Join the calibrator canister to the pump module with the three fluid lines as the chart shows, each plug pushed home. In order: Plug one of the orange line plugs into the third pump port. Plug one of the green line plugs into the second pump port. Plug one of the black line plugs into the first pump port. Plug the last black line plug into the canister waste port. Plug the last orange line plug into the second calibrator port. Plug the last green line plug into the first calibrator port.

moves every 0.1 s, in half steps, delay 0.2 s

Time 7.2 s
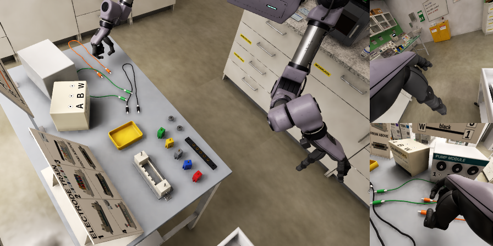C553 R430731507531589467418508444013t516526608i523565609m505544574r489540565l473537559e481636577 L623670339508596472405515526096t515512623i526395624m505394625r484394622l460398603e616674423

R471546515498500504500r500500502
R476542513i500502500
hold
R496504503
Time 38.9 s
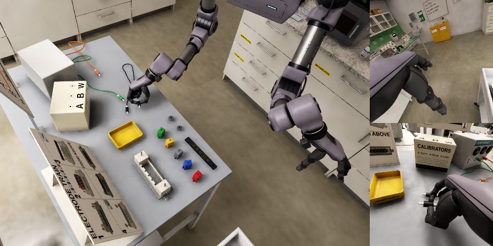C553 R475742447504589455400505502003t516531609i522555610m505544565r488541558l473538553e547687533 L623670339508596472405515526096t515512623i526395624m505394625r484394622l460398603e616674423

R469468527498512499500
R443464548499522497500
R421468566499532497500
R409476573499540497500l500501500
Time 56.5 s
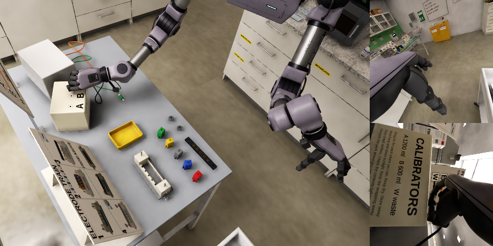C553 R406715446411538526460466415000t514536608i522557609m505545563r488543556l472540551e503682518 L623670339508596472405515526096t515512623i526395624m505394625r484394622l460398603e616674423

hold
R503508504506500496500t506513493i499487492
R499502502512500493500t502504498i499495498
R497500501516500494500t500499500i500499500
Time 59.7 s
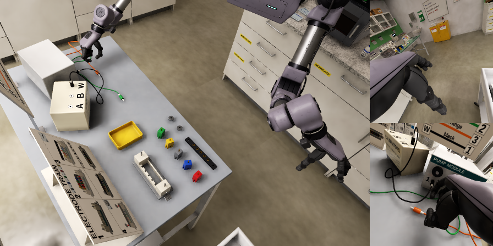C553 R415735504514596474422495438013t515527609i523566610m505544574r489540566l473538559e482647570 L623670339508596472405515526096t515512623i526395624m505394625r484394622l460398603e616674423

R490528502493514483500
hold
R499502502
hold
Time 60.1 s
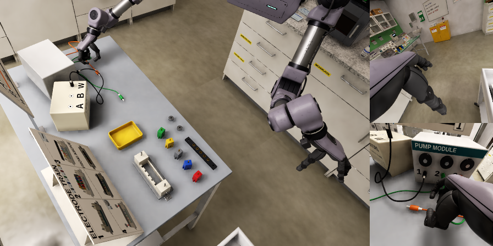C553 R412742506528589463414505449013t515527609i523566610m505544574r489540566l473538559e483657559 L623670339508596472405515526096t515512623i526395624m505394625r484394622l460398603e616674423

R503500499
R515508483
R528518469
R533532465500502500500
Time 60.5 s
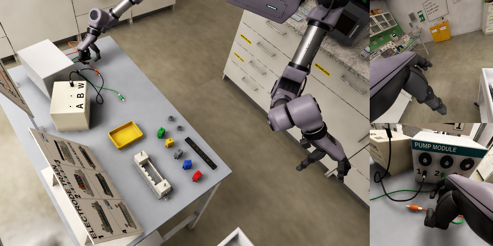C553 R412742506527589463414505449013t515527609i523566610m505544574r489540566l473538559e483657559 L623670339508596472405515526096t515512623i526395624m505394625r484394622l460398603e616674423

R527542473
R514542485
R505532494
R500518500502500501500
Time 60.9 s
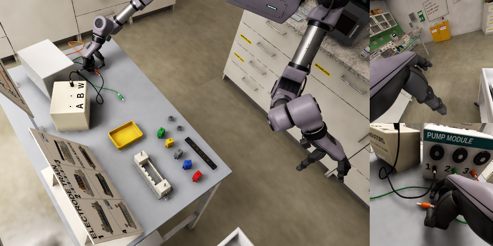C553 R418749500527589463414505449013t515527609i523566610m505544574r489540566l473538559e486662557 L623670339508596472405515526096t515512623i526395624m505394625r484394622l460398603e616674423

hold
hold
Rt499501501i500498500
Rt499505501i499495500
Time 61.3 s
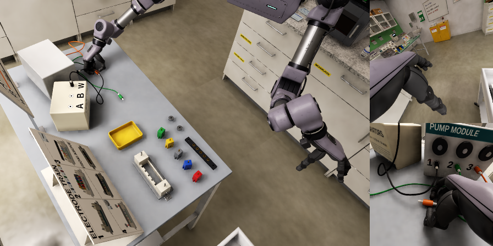C553 R418752500527589464414505449013t516527608i523566610m505544574r489540566l473538559e487665553 L623670339508596472405515526096t515512623i526395624m505394625r484394622l460398603e616674423

hold
Ri499495500
Rt499502500i500495500
Ri500495500
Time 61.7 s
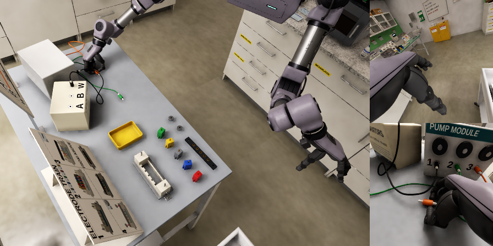C553 R418752500527589464414505449007t517530608i522561610m505544574r489540566l473538559e487665553 L623670339508596472405515526096t515512623i526395624m505394625r484394622l460398603e616674423

Rt499502500i500495500
Rt499498501i500499500
Rt500503499i500496498m500500499r500500499
R502502501t500507498i500493496m500500497r500500497l500500497
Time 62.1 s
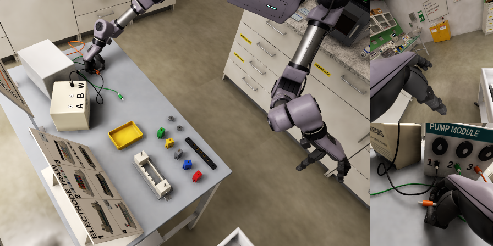C553 R418752500527589464414505449004t516531608i522557610m505544574r489540566l473538559e487665553 L623670339508596472405515526096t515512623i526395624m505394625r484394622l460398603e616674423

R502498501t500510497i499490495
R500490500m500500497r500500497
R500478500t501508497i500492496m500500497r500500497l500500498
R500466500t501505499i499495498m500500497l500500498
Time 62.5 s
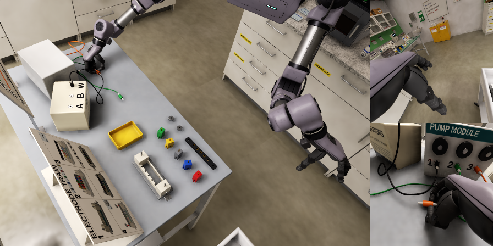C553 R418752500527589464414505449002t515532608i522555609m505544571r489540563l473538557e487664554 L623670339508596472405515526096t515512623i526395624m505394625r484394622l460398603e616674423

R500456500m500500497r500500497l500500498
R500454500t502506498i500494497m500500497r500501497l500500498
R500470500t502508497i500493496m500500497l500501498
Rt502509497i499492496m500500497r500501498l500501498
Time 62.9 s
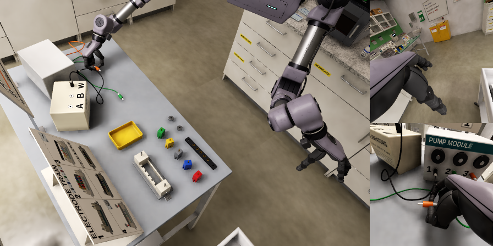C553 R418744500527589464414505450002t515532608i522555610m505544568r489540560l473538555e486660560 L623670339508596472405515526096t515512623i526395624m505394625r484394622l460398603e616674423

Rt501508497m500500497r500501498l500501498
Rt501505498i499495497m500501498
Rr500501499l500501499
R510490494502496510500
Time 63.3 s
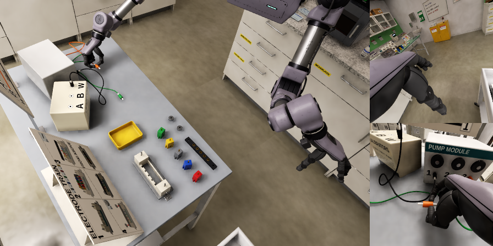C553 R418742500527589464414505449002t514533608i522555610m505544564r488542557l473539552e485656563 L623670339508596472405515526096t515512623i526395624m505394625r484394622l460398603e616674423

R523476485507488526500
R542466469512482544500
R554462453513480555500
R560456436512480562500t502506498m500500501r500500501
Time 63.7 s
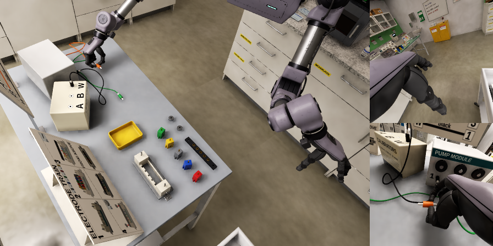C553 R421739498517593468417497445003t514532608i522555610m505545563r488542556l472540551e485654567 L623670339508596472405515526096t515512623i526395624m505394625r484394622l460398603e616674423

R555452424512484566500t502507498i499494497m500500501
R539442412511488570500t502508497i499493496m500500499r500501500
R521436401511492570500t502509497i499492496
R502426392514498567500t502510496i499491495
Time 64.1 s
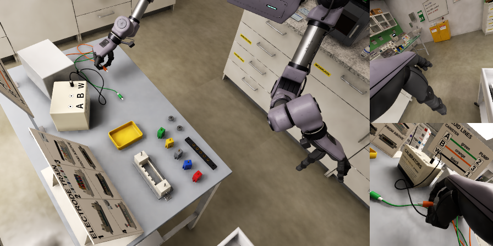C553 R430729485478595477432468433003t515532609i522555610m505545564r488542557l472540551e491652574 L623670339508596472405515526096t515512623i526395624m505394625r484394622l460398603e616674423

R492418385518502562500t502510495i499490494r500500499l500501499
R480420381525506559500
R465426380532510553500
R449446382540512546500
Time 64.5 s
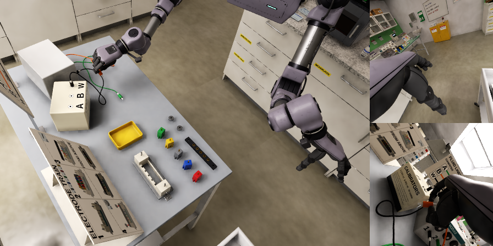C553 R429714464438577487453450428002t514533608i522554610m505545563r488543556l472540551e505671561 L623670339508596472405515526096t515512623i526395624m505394625r484394622l460398603e616674423

R438472385544514537500t502509496i499491495
R429496399546514529500t503510496
R427516418543512521500
R445522449531506513500
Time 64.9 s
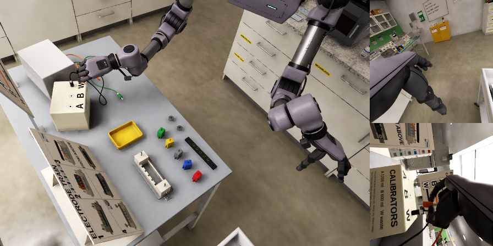C553 R417703441417555512460458418002t514533608i522554610m505545563r488543556l472540550e510684527 L623670339508596472405516526096t515512623i526395624m505394625r484394622l460398603e616674423

R475516479
R496510500
R500504504501500498500t502507497i499493496
Rt502505498i500495498
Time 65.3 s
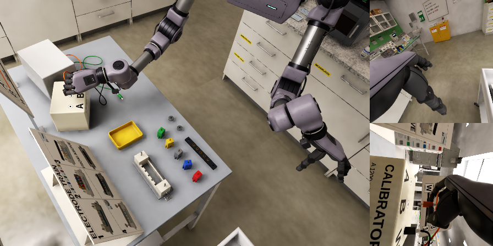C553 R408706432414545525459470414002t514533608i522555610m505545563r488543556l472540550e505682506 L623670339508596472405515526096t515512623i526395624m505394625r484394622l460398603e616674423

Rm500500501r500500501l500500501
hold
Rl500499501
hold
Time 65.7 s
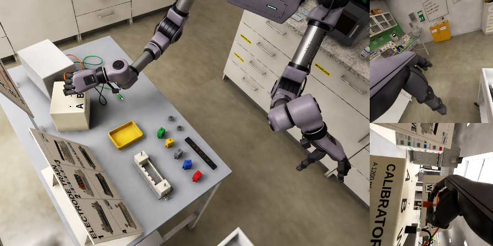C553 R408706432414545525459471414002t515532609i522555610m505545563r488543556l472540551e505682506 L623670339508596472405515526096t515512623i526395624m505394625r484394622l460398603e616674423

hold
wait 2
R500510500504502506500
R501518498507502512500
R501524498505502512500
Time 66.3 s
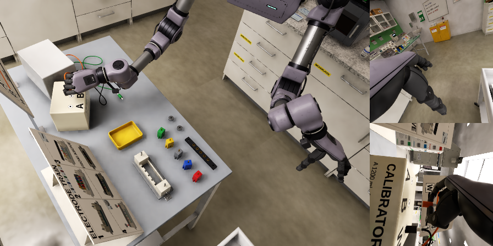C553 R408706432414545526459471414003t515532609i522555610m505545564r488543557l472540552e505682506 L623670339508596472405515526096t515512623i526395624m505394625r484394622l460398603e616674423

R501522498503500508500
R500522500
R500518500
R498510499
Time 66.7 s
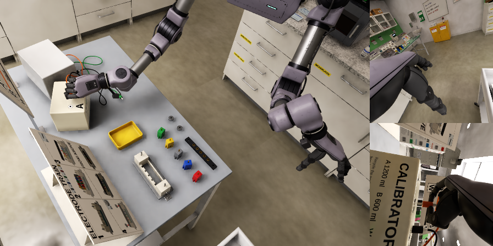C553 R408710432412537528460471413003t515532609i522555610m505545564r488543557l472540552e504681505 L623670339508596472405515526096t515512623i526395624m505394625r484394622l460398603e616674423

R500506500
Ri500494496
Rt502507498i500493496
Rt502508497i499492495r500500499
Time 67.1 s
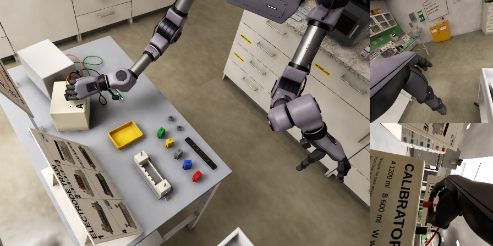C553 R408712432411537528460470413002t514532608i522555610m505545564r488543557l472540552e504681504 L623670339508596472405515526096t515512623i526395624m505394625r484394622l460398603e616674423

R501504503t502510495i499490494
R501508503496500500500t503516492i499486490r500499500
R503510504490500502500t504519490i499483488
R505514504489500504500m500500499l500501499
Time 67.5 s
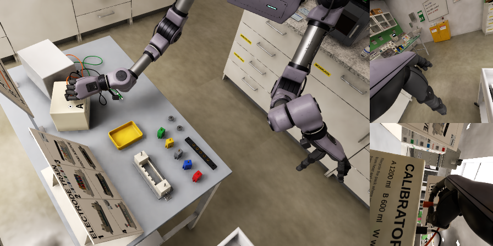C553 R408712432411537528460470413002t514533608i522554610m505545564r488543556l472540552e504681504 L623670339508596472405515526096t515512623i526395624m505394625r484394622l460398603e616674423

R506516505489500504500r500501500
R505520507488500503500t506518491
R505522507490500502500r500501499
R505524507493500501500
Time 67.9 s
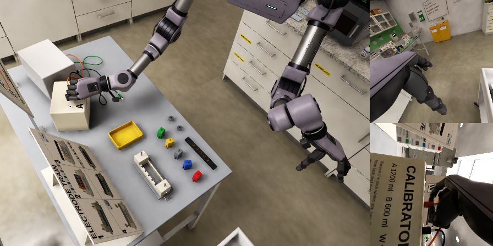C553 R408713432410537525461462416000t512534608i522554609m505545563r488543556l472540551e504681505 L623670339508596472405515526096t515512623i526395624m505394625r484394622l460398603e616674423

R506520505496500500500
hold
hold
R505512504508500497500t506512494i499487492
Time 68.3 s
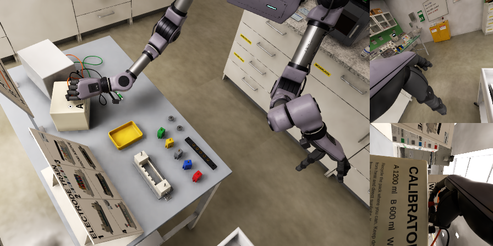C553 R408715432410537523462456418000t511535608i522555609m505545563r488543556l472540551e503681505 L622670339508596472405515526096t515512623i526395624m505394625r484394622l460398603e616674423

R502504501513500495500t502503499i500496498
R500502500516500494500t500499500i500500501
R500496500513500495500i500499500
R503484499513500495500i500500499
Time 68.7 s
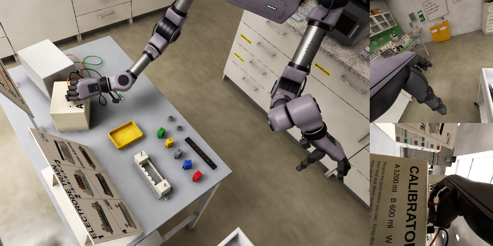C553 R408715432411537525461462416001t511534608i522555610m505545563r488543556l472540551e503681505 L623671339508596472405515526096t515512623i526395624m505394625r484394622l460398603e616674423

R506470496512500497500t500500499i500501499
R514462494t500498499i500503499
R519466494503500499500t501494500i501508500m500499503r500499502l500499502
R515480496t503492501i501510500m500499507r500499505l500499504
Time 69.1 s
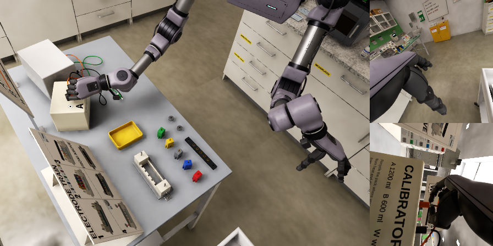C553 R409711431411537528460470413002t511533607i522556609m505545563r488543556l472541551e504681505 L623670339508596472405515526096t515512623i526395624m505394625r484394622l460398603e616674423

R505492498t504495501i501507500m500498507r500499506l500499504
Rt503498501m500499507r500499505l500499505
Rm500500505r500499505l500499504
R504500500r500498504l500499504
